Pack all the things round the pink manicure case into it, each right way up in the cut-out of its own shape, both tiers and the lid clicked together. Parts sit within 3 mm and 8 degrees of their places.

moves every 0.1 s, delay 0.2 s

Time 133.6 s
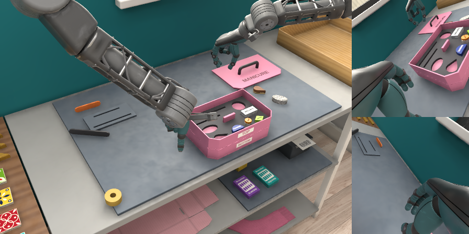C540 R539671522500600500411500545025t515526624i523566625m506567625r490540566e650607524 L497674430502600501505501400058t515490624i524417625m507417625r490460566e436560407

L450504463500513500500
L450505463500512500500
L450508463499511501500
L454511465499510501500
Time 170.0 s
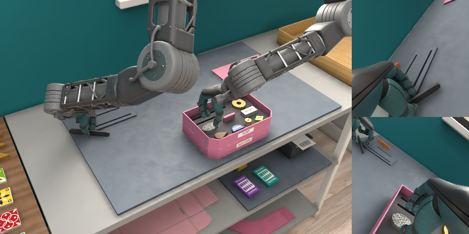C540 R522677456499600499448500585032t515523625i523570625m507571626r490540566e610613487 L427694462499600500488500401017t515469624i523437626m506437625r490460566e493604407

hold
Lt500495500i500507499m500506499
Lt500496500i500507499m500506499
Lt500496500m500505500
Lt500496500i500505500m500504500
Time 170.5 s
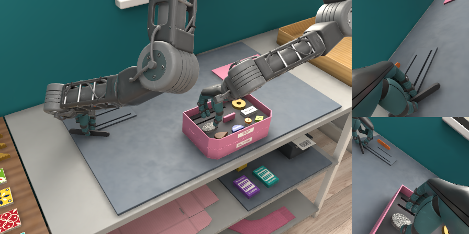C540 R522677456499600499448500585032t515523625i523570625m507571626r490540566e610613487 L427694462499600500488500401007t515465624i523443626m506442625r490460566e493604407

Lt500498500i500501500m501500500
Lt501493498i499503499m500501499r500500499
Lt501488495i498505497m500504497r500500497
Lt501486495i498506497m499506497
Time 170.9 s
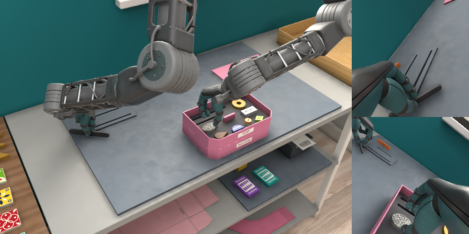C540 R522677456499600499448500585032t515523625i523570625m507571626r490540566e610613487 L427694462499600500488500401002t515464625i524447626m506446626r490460566e493604407

Lt501488495r500500497
Lt502488496i499508497m499507497r500500497
L499498500
L500496500m500506497r500500497
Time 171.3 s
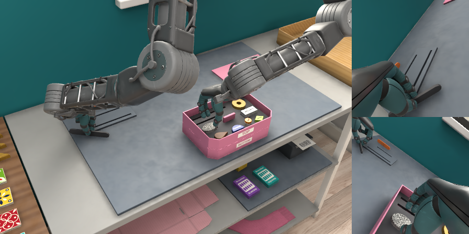C540 R522677456499600499448500585032t515523625i523570625m507571626r490540566e610614487 L427694462499600500488500401000t515462624i523447625m506446625r490460563e493604407

L500493500
L500491500i498507498r500499497
L500491500
L500494500
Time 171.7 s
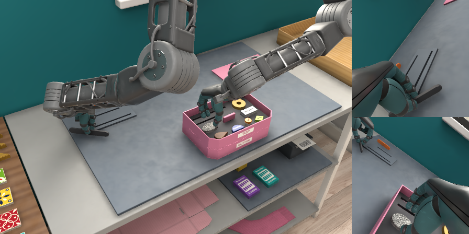C540 R522677456499600499448500585032t515523625i523570625m507571626r490540566e610613487 L427692462499600500488500401000t515462624i524447625m506446625r490460559e493603406

Lr500499499
hold
hold
R512493508500494500500 L509493501500505501500r499499499
R525488517500486500500 L520487502499512501500
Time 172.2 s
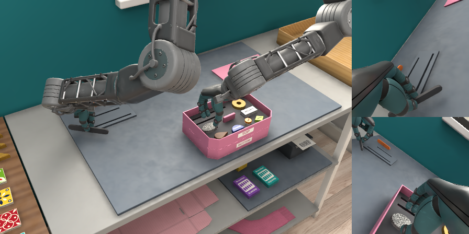C540 R522677456499600499448500585032t515523625i523570625m507571626r490540566e610613487 L427690462499600500488500401000t515462624i524447626m507446625r490458557e493602405

R541489526501478499500e549508546 L535485504499520500500
R547492531501474499500e554504559 L543487505498526500500
R548494534500471500500e554497567 L545487505498529501500
R548495533500471500500e551489569 L546489505498529501500
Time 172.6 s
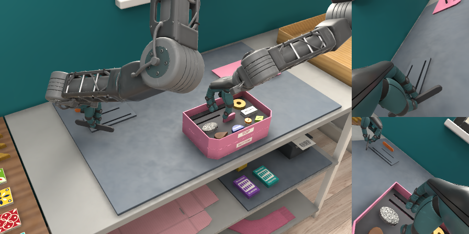C540 R531674462500600499434501575032t515523625i523570625m507571626r490540566e622615496 L434686463498600499473498404000t515462624i524447626m507446625r489457556e495599402

R548495533500471500500e545482569 L544490505498529500500
R547495532500471500500e541474569 L542491504498529501500
R548497534500471500500e538465568 L541491504499530501500
R549499533501472500500e534457562 L541491504499529501500
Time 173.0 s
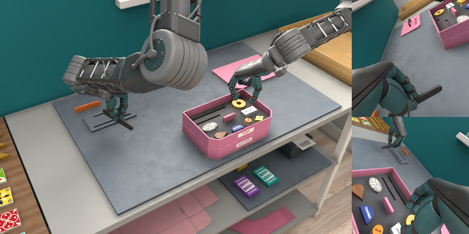C540 R551671475500600500409500542032t515523625i523570625m507571626r490540566e643612524 L453681465495600497437495423000t515462624i524447626m507446625r489457556e495592396

R541503528500477500500e525460548 L540491504498529501500
R529506520500484500500e516470532 L540491504498529502500
R515506510500492500500 L539491503499530502500
L539491503500529502500
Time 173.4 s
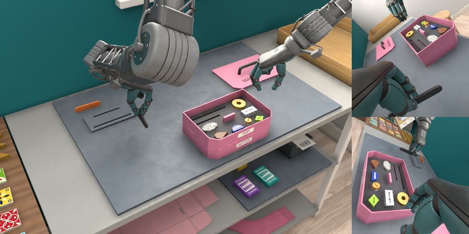C540 R570670488500600500400500504032t515523625i523570625m507571626r490540566e657596549 L470678467492600497411491455000t515462624i524448626m507446625r489457556e490587393

L539491503500529502500e485501503
L539491504500529502500e486505506
L540491504500529501500e486509509
L541491504500530501500e488512512
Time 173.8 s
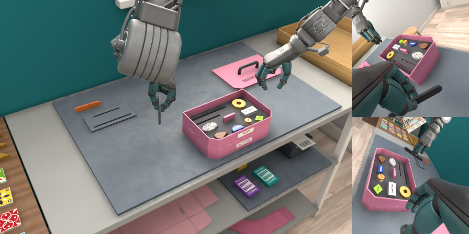C540 R573671491499600500400499497032t515523625i523570625m507571626r490540566e659592553 L486674468488599501401488496000t515462624i524448626m507446625r489457556e484586392

L542491503500530502500e493517514
L543492504500529502500e498520517
L544497504501528502500e504524519
L543504504501528501500e509525521
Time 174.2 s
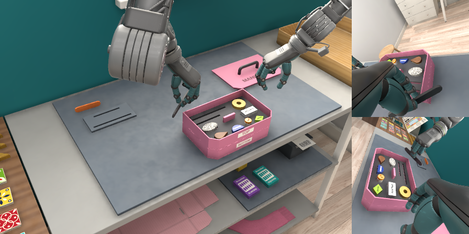C540 R573671491500600500400500497032t515523625i523570625m507571626r490540566e658592553 L503671470486599506408485537000t515462624i524448626m507446625r489457556e479591397

L536515503501526501500e510524521
L525523502501522501500
R500500500 L512526501501517501500
L504522500500512500500
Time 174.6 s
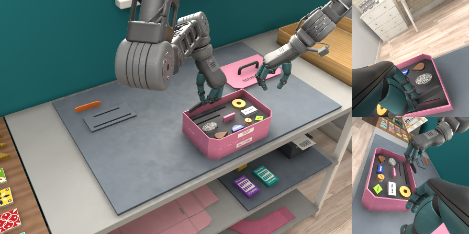C540 R573671491500600501400500497032t515523625i523570625m507571626r490540566e658592553 L520672471487598513430482569000t515462624i524448626m507446625r489457556e482601405

L500512500500506499500
L500504500
hold
L500500499500500500500
